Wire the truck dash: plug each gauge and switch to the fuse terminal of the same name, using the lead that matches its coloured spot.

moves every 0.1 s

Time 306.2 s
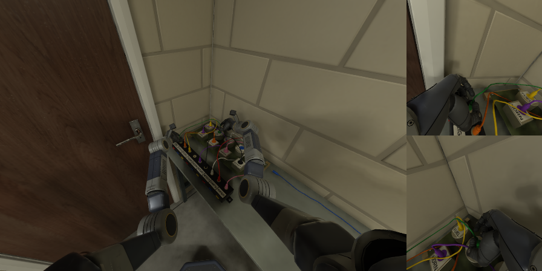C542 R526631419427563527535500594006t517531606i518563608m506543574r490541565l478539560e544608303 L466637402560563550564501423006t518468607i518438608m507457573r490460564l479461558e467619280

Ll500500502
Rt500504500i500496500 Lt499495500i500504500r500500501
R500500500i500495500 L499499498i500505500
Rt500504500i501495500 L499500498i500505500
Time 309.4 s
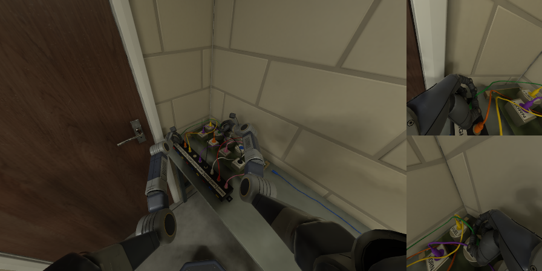C541 R526633422427562530536498593000t520537605i521552607m506545563r490542556l478542551e545608305 L466640404560562551564502423000t520461605i523449607m507455563r490457556l478458551e466620282

R500495499t497496501i498506500m500501507r500498508l500499504
R501492500498499500500t498494501i497510500m500499509l501498505 Lt498496499i497504499m500500501r500500501l500500501
R501493500t498494501i498510500m500499507 Lt498497500m500501502r500501502l500501502
Rt499497500i498506500r500500502l500500502 Lm500501503r500501503l501501503
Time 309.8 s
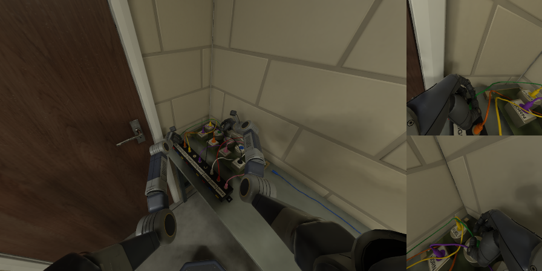C541 R527631420427563528535500594005t518532606i519561608m506544573r490540564l478539556e545608305 L466640404560562551564502423000t520462604i520448607m507455564r490457557l478459552e466620281

Rm500500502r500500502l500500502 Lt498496499
Ri499500500 Lt499495499i501506498
hold
Rl501500502 Lt499493498i501507497m500500499r500500499l500500499
hold
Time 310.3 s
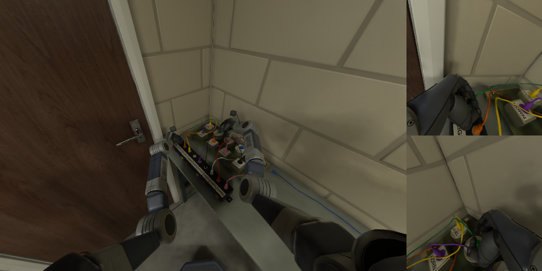C541 R527631420427563528535500594006t517531606i518563608m506543574r490540566l479539559e545608304 L466640403560562551564502423000t520462604i519448607m507456565r490458558l479459553e466620280

Lt499492498i502508496m500499498r499499498l500499498
R498501500
hold
R498501501
hold
R499500500 Lm500500499r500500499l500500499
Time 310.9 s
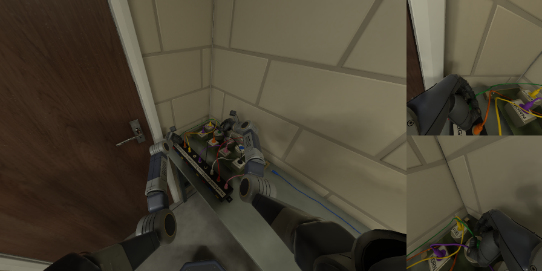C541 R526631420427563528535500594006t517531606i518563608m506543574r490540566l479539560e545607304 L466640403560562551564502423000t520462604i519448607m507455564r489457557l478458552e466620280

hold
Rt500504500i500495500
R498500500
R497501500t500504500i500495500
Ri501495500
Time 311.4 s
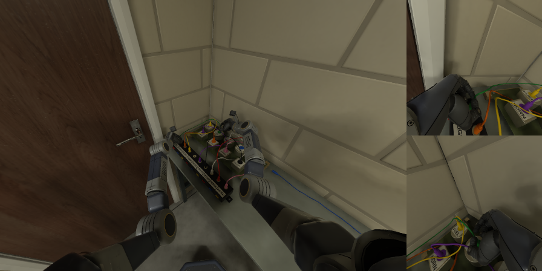C541 R526631420427563528535500594001t517535606i518559608m506543574r490540566l479539560e544608304 L466640403560562551564502423000t520462604i519448607m507455563r490457556l478458551e466620280

Ri500495500
R499501500t500501500i500495500
R499503500t500502500i500495499
R499505499t500503500i501495499
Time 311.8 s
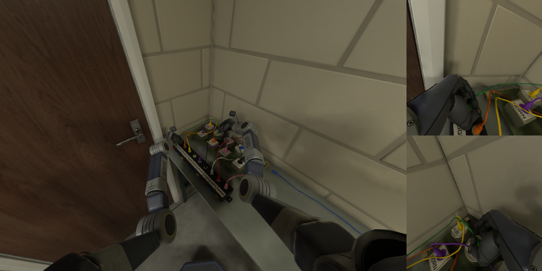C541 R526632420427563528535500594000t517536606i519554608m506543574r490540566l479539560e544608304 L466640403560562551564502423000t520462604i519448607m507455563r490457556l478458551e466620280

R499507499t500499500i500499499
R499512499t501502499i501496498m500500499l500500499
R498515500t500506497i501493496m500500497r500500497l500500497
R498517499t500508496i502491495
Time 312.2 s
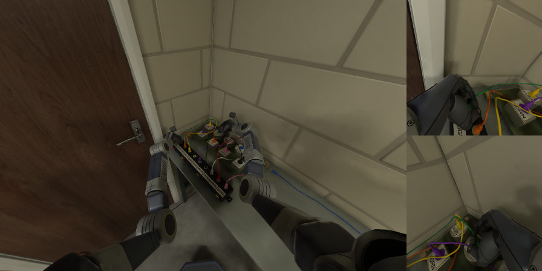C541 R526633421427562529535499593000t519536606i519553608m506543573r490540565l479539559e545608305 L466640404560562551564502423000t520462604i519448607m507455563r490457556l478458551e466620281

R498521498m500500497r500500497
R498523497m500500497r500500497l501501498
R498523498m500500497l501501498
hold
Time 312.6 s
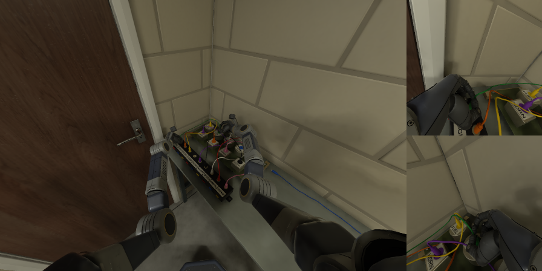C541 R526635422427562529536498593000t522536604i523552606m506544569r490540561l479540555e545608306 L467640404560562551564502423000t520462605i519448607m507455563r490457556l478458551e466619282

R499518498t497508498i498493498m500500497r500501497l500500498
hold
hold
Ri499493497m500500497r500501497l500501498
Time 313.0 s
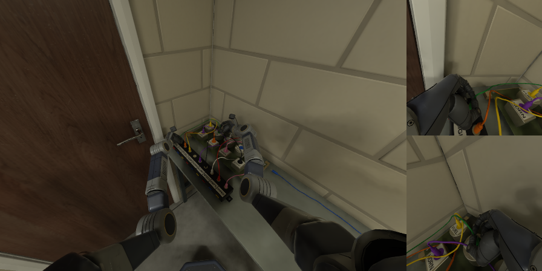C541 R526635422427562529536498593000t521536605i521552607m506544566r490541559l478540553e545608306 L467640404560562551564502423000t520462605i519448607m507455563r490457556l478458551e466619282

hold
R499514498t498507498i500494497r500500499l500500499 L499511498498500500500t499494498i501506496m500500501l500500501
R499505498499500500500t498501499i500501499m500500504r500500503l500500502 L500504498499500500500t499500500i500499499m500501505r500500503l501502502
R500500498500500500500t497495502i498509501m500501507r500499504l501498505 L499500498500500500500t498507502i499490500m500502506r501503505l501503505
